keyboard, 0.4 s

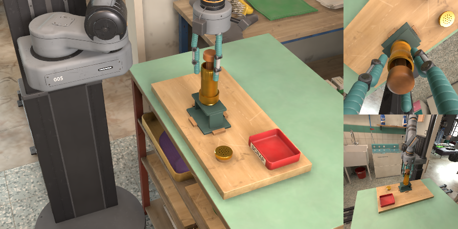R 91 753 1159, -1 100 1, 41 1 -91, 57. Base. Camera 962, -1 62 79, 100 2 0

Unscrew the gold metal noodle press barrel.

> x40
